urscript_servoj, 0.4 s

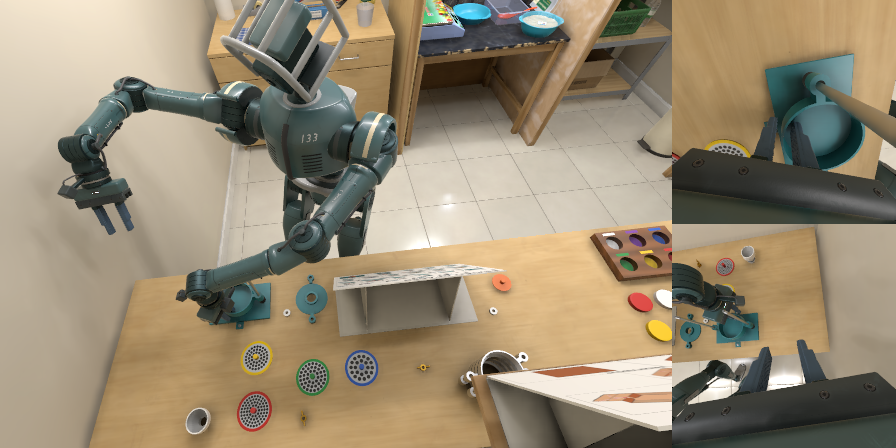R joints 125 73 -110 104 -74 70 -7, 491 -327 321, 40 29 -87, 60 -80 1, 36. L joints 80 -9 -102 45 -90 77 -28, 530 -65 52, -1 1 -100, -99 -12 0, 20. Torso joints 414. Base. Camera 666 411 983, -49 -27 -83, -41 91 -6
servoj([2.1763, 1.2734, -1.9279, 1.8145, -1.2981, 1.2284, -0.1158]) # right
rq_move(171) # right
servoj([1.3979, -0.1576, -1.7724, 0.7873, -1.5719, 1.3383, -0.4886]) # left
rq_move(208) # left
set_torso([0.414])
set_base([0.000, 0.000, 0.0000])

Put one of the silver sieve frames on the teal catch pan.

servoj([2.1766, 1.2729, -1.9278, 1.8153, -1.2986, 1.2287, -0.1146]) # right
servoj([1.4974, 0.0175, -1.7417, 1.0260, -1.5461, 1.3947, -0.4130]) # left
rq_move(194) # left
set_base([0.000, 0.000, 0.0001])
